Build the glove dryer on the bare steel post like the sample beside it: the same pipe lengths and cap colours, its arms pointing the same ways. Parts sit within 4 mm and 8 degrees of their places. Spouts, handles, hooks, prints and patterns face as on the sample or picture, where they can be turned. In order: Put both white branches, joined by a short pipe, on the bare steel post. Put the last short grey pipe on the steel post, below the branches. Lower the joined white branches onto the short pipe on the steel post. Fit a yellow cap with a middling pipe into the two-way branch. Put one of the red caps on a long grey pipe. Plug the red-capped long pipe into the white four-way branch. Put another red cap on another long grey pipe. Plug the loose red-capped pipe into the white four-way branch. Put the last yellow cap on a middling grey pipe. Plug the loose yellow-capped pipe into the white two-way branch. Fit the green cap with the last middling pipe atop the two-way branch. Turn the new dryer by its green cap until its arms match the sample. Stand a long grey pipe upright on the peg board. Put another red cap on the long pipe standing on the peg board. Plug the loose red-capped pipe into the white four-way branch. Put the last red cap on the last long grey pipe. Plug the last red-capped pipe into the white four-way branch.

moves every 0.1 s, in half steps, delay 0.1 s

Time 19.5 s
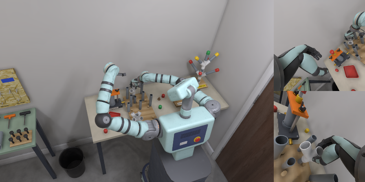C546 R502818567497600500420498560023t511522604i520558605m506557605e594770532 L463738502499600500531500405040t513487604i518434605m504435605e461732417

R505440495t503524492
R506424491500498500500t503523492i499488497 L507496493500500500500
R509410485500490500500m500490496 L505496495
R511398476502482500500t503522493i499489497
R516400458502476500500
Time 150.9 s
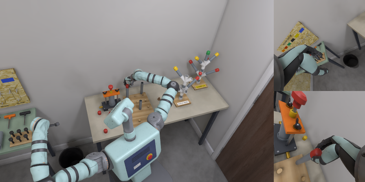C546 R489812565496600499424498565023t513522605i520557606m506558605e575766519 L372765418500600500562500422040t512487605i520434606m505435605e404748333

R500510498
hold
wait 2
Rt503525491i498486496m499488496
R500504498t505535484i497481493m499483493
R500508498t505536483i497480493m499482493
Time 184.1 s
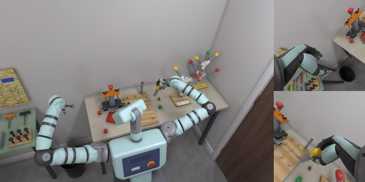C546 R554784538475596509466483592023t513522604i521558605m505558605e626760464 L390765459500600500532500405040t512487605i520434606m505435605e391748368

R589430505498528518500e516508460
R591432506496526518500e512512470
R594438508496526518500e511512474
R598444511496526520500
R600452510496526520500
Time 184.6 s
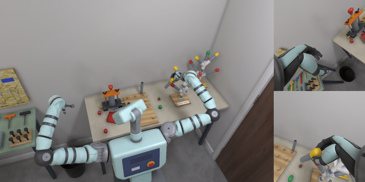C546 R579766540461591515494481598023t513522604i521558605m505557605e631762453 L390765459500600500532500405040t512487605i520434606m505435605e391748368

R604462510494526519500
R605470515494526519500
R607480517494526521500
R609488517492526521500
R610492520492524521500
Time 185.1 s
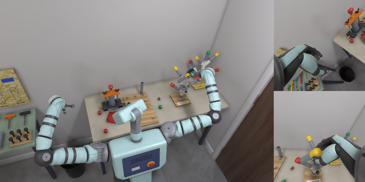C546 R608758545447582520520489597023t513522604i521558605m505557605e632762449 L390765459500600500532500405040t512487605i520434606m505435605e391748368

R610496522492524521500
R608500523490524520500
R603504525490522518500
R587510523491520516500
R565514523493516515500
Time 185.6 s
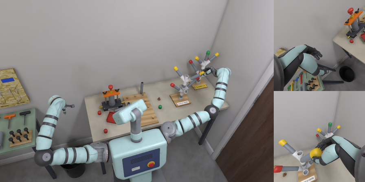C546 R635757550437573525539503592023t513522604i521558605m505557605e629760458 L391765459500600500532500405040t512487605i520434606m505435605e391748368

R533516519496512509500
R504516511497508504500
R495512505t502516496i498491498m500494498
R496504501t502513497i498492499m500495499
hold
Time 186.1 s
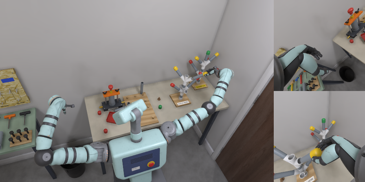C546 R643762555433569528547510588023t513522604i520558605m505557605e626760465 L391765459500600500532500405040t512487605i520434606m505435605e391748368

R498498500i499492498m500495498
hold
hold
hold
hold
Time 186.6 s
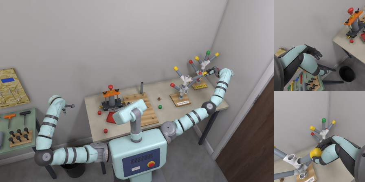C546 R643763555433569528547510588024t513521604i520558605m505557605e626760465 L391765459500600500532500405040t512487605i520434606m505435605e391748368

R497494495
hold
hold
R499496496
hold
hold
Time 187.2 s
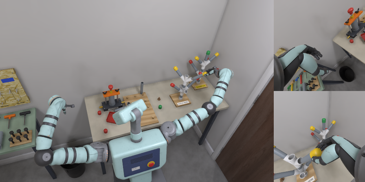C546 R643762555433569528547510588024t513521604i520558605m505557605e626760464 L391765459500600500532500405040t512487605i520434606m505435605e391748368

R495498495502502500500
R491498494504506501500
R491500494506506501500
R491502496
R490504500
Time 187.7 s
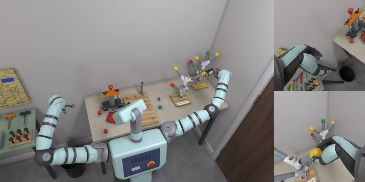C546 R641763555434568532550508586024t513521604i520558605m505557605e628760460 L391765459500600500532500405040t512487605i520434606m505435605e391748368

R489506502
R489508502
R490506500
R492504498t501515496m500495499
Rt501517495i499491498
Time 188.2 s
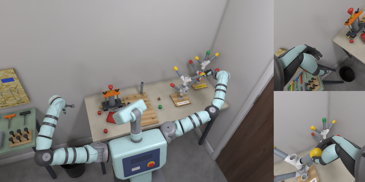C546 R639765555434567533550508586024t514521604i520558605m505557604e629761457 L391765459500600500532500405040t512487605i520434606m505435605e391748369

Rt501519494i499490497m500494498
Ri499489497m500493498
R495500503t501519494
R500494500
R505488497
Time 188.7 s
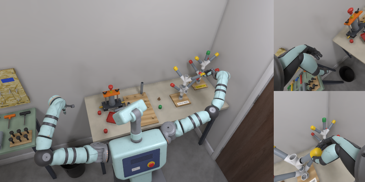C546 R639765555434567533550508586023t513522604i521558605m505557605e629761457 L391765459500600500532500405040t512487605i520434606m505435605e390748369

R507486493
R508486491
R505488493
hold
R498496498500500498500
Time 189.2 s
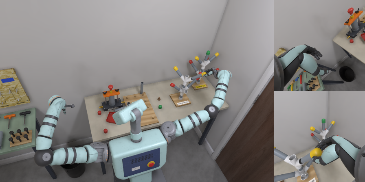C546 R641763555434568532550508586023t513522604i521558605m505558605e628761459 L391765459500600500532500405040t512487605i520434606m505435605e391748368

hold
hold
R500498498500498502500
R498500498499496506500
R496502499
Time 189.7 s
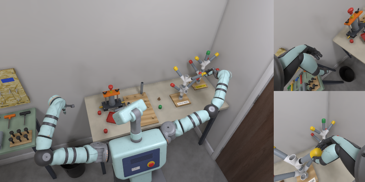C546 R641764555433567531549508587023t513522604i521558605m505558605e628761459 L391765459500600500532500405040t512487605i520434606m505435605e391748368

R496502501500498502500
R494502501
R494504501
R492504498
R492504498
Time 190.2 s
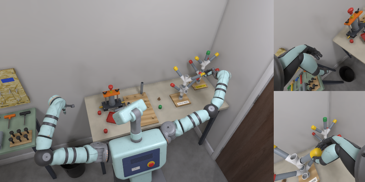C546 R639765556432566530548510587023t513522604i521558605m505558605e628761460 L391765459500600500532500405040t512487605i520434606m505435605e391748368

R494500499
Rt503519494i498489497
hold
hold
R494498501t504528488i497484495m499487495
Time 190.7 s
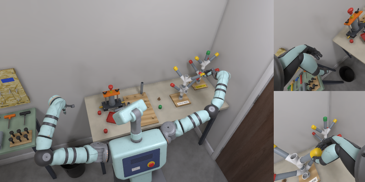C546 R639766556432566530548509587023t513522604i521558605m505558605e628761459 L391765459500600500532500405040t512487605i520434606m505435605e390748369

R491500502498500498500t505533485i497481494m499484494
R489502502t506534484i497480493m499483493
R487504504498500498500t506534484i497479493
R485506505498500498500
R483508505
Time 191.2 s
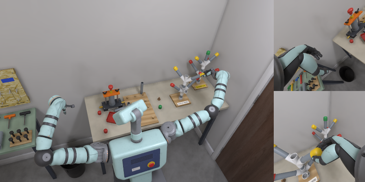C546 R638766556433567530549509587022t514523604i519558605m504556604e629761459 L391765459500600500532500405040t512487605i520434606m505435605e390748369

R482508507
R482510509
R482510509t501534484m501486495
hold
hold
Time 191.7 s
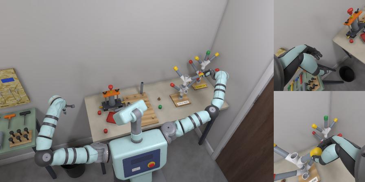C546 R637768556433568531549509587022t516523604i518559605m503556604e629761458 L391765459500600500532500405040t512487605i520434606m505435605e390748369

hold
hold
R485504503t502536482i499477492m501484493
R483508505t502537481
R480512506t501537481m501483493
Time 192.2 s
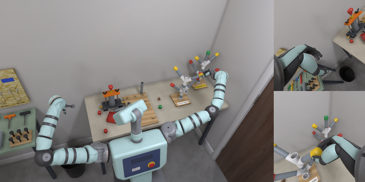C546 R637768556433568531549509587022t514523604i519559605m504556605e629761458 L391765459500600500532500405040t512487605i520434606m505435605e390748369

R478512508
R478512508
R478512508
R480510506
R482508507t509536482i497480493
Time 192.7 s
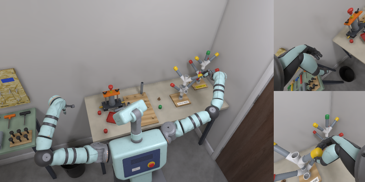C546 R635770557433568531549509587021t507523603i520557605m506557605e629761457 L391765459500600500532500405040t512487605i520434606m505435605e390748369

hold
hold
R487504504t508532486i498482494m498484493
R489500504t504516496i499492498m499492498
R491500504t500499500i500501500m501500500
R491500502m501501500
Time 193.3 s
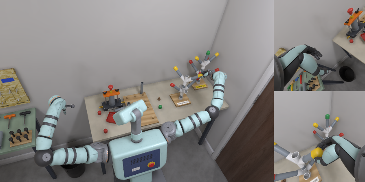C546 R635770558433568530549509587022t507522604i520557605m505557605e629761457 L391765459500600500532500405040t512487605i520434606m505435605e390748369

R492498500t500499499i500502500m501502500
R499492496t501499500i500502500m500502500
R510482490t501497500i500504500m500504500
R521470486500500498500t504491500i500508500m499509500
R522460484501498496500t504492501i500506500
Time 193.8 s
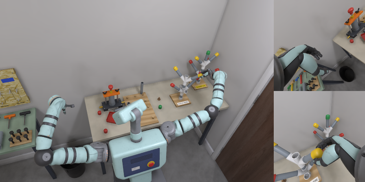C546 R635768557433568530548510587030t507519604i520561605m507562605e629761458 L390765459500600500532500405040t512487605i520434606m505435605e391748368

R513456486501496494500t504495501i500503500m499504500
R483458493502494490500t503499501m499499500
R449460498503492486500m500498500
R420466502503490484500
R403470505504488482500
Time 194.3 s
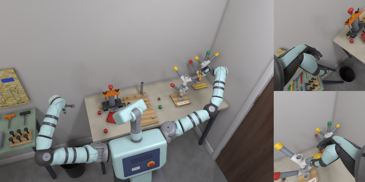C546 R631758556438574527544504590040t512513605i520566605m505566605e628760460 L391765459500600500532500405040t512487605i520434606m505435605e391748368

R395476508504488480500
R393482507504486480500
R394488499504486482500
R394492491502486482500
R396498479502484482500
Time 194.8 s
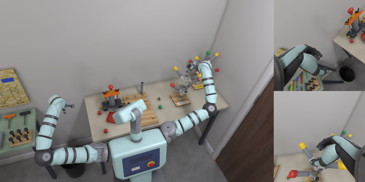C546 R602754557450583523533494594040t512513605i520566605m506566605e627759462 L390765459500600500532500405040t512487605i520434606m505435605e391748368

R398506470501484484500
R405522465501484484500
R413540464499484484500
R427560467499484484500
R440576474499484484500
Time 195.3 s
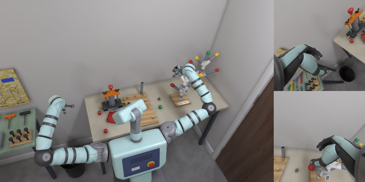C546 R576761549462591518518488598040t512513605i520566605m506566605e626758463 L390765459500600500532500405040t512487605i520434606m505435605e391748368

R453588479497484483500
R463594482497482483500
R470598486497482483500
R476598489497484483500
R481600492497484485500
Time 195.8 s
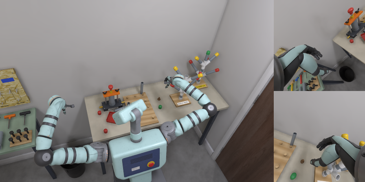C546 R565787544476596511500488599040t512513605i520566605m506566605e627760462 L390765459500600500532500405040t512487605i520434606m505435605e391748368

R483600493495484485500
R487600493495482483500
R489602496495482485500
R493602496495484485500
R495600497495484485500e487516534
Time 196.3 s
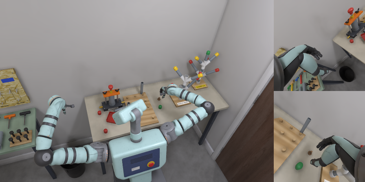C546 R562816543489599504483494598040t512513605i520566605m506566605e626763467 L390765459500600500532500405040t512487605i520434606m505435605e391748368

R495596497495484485500
R496586497496486487500
R498566498498490491500
R500542498499494494500
R500518498
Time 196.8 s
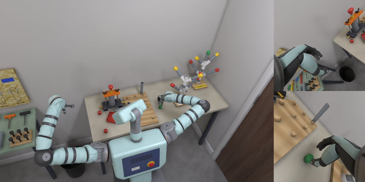C546 R561840543501600500471501596040t512513605i520566605m506566605e622768476 L390765459500600500532500405040t512487605i520434606m505435605e391748368

hold
R500496498500500500500
hold
R502498498
R505506497500500502500
R507518495
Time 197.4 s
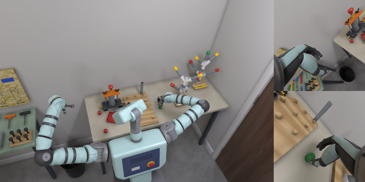C546 R561842543501600500470501595040t512513605i520566605m506566605e622769477 L390765459500600500532500405040t512487605i520434606m505435605e391748368

R507528495500500502500
R505532497t501503500i500497500m500497500
R502526498502500502500i500499500m500499500
R500520498t501510498i500495499m500496499
R500510498t500502500i500499500m500499500
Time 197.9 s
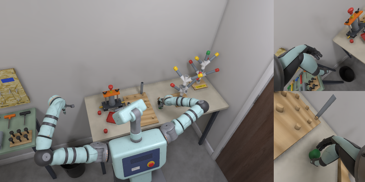C546 R562849542499600500470500595036t513515605i520564605m506564605e622772478 L390765459500600500532500405040t512487605i520434606m505435605e391748368

Rt500508498i500495499m500495499
Rt500497501i500501501m500500501
Rt500501500i500499500m500499500
Rt500497501i500494501m500494501
Rt499500500i500496500m500497500
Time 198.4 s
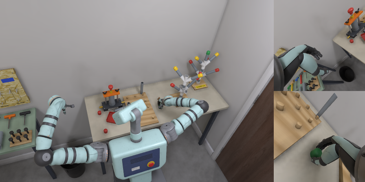C546 R562851542499600500470500595030t513519604i520562605m506562605e621772478 L390765459500600500532500405040t512487605i520434606m505435605e391748368

Rt500508498i500496499m500497499
Rt501518496i499495498m499495498
Rt502522494i499493498m499492497
Rt502519495i499492498
Ri499490498m500490497
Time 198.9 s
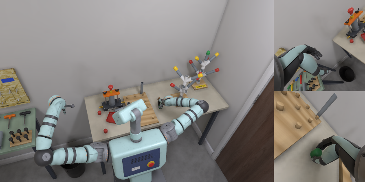C546 R562851542499600500470500595024t513522604i520559605m505559605e621772478 L390765459500600500532500405040t512487605i520434606m505435605e391748368

Rt501512497i499493498m500493498
hold
hold
hold
hold
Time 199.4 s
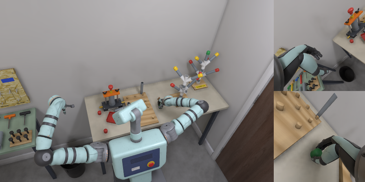C546 R562851542499600500470500595024t512522604i520558605m505559605e621772478 L390765459500600500532500405040t512487605i520434606m505435605e391748368

R502498498
hold
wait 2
R498480500
R492464498
R471454494
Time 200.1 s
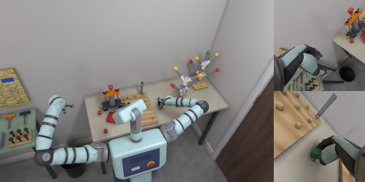C546 R562849542499600500470500595024t512522604i520558605m505559605e622772478 L390765459500600500532500405040t512487605i520434606m505435605e391748368

R443450489
R423448487
R413446487t501514497m500493498e461496543
R409446484t502516495i499492498m500492497
R406448481t502518495i499491498m500491497
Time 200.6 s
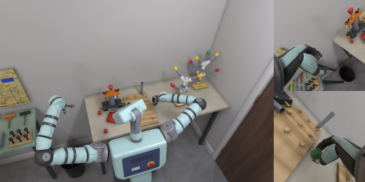C546 R546836540500600500470500595024t512522604i520558605m505559605e617770484 L390765459500600500532500405040t512487605i520434606m505435605e391748368

R406450481t502519494m500490497
R406454479
R407456477500500502500
R405458475e422482544
R405462473e417478539
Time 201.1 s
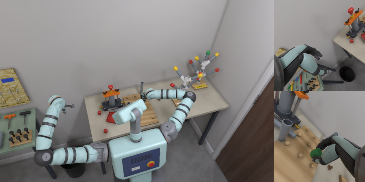C546 R520824535499600500470500595023t513522604i520558605m506559605e600768497 L390765459500600500532500405040t512487605i520434606m505435605e391748368

R406464471
R414470473
R427480477
R454492485
R479502492502500502500
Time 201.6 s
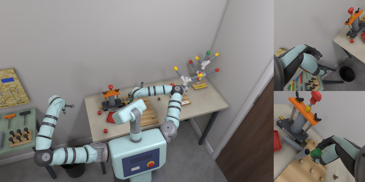C546 R495816529499600499470500595023t513522604i520558605m506559605e578763505 L390765459500600500532500405040t512487605i520434606m505435605e391748368

R495504497t501515495i499492498m500492497
R498504498t501512497i499494499m500493498
hold
hold
hold
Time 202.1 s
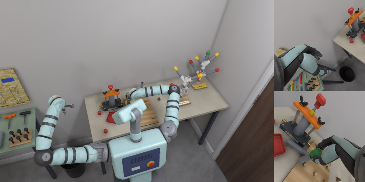C546 R492817528499600500470500595024t513522604i520558605m506559605e574764506 L390765459500600500532500405040t512487605i520434606m505435605e391748368

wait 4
R504496499
hold
hold
R502498498
hold
R502500498
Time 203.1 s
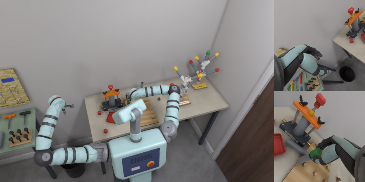C546 R492817528499600500470500595024t512521604i520558605m506559605e575764506 L390765459500600500532500405040t512487605i520434606m505435605e391748368

R502504498
R503506496
R503508496
R502512498
R502514498
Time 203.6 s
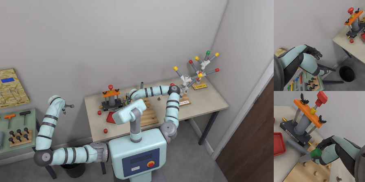C546 R492820527499600500470500595024t512521604i520558605m506559605e575765506 L390765459500600500532500405040t512487605i520434606m505435605e391748368

R502510498
hold
Rt502515495i499493498m499492497
Rt502517495i499492498m499491497
Rt503519494i499491498m499490497
R502502498t504528489i498486496m499486494
R502506498t504533485i498483495m500483493
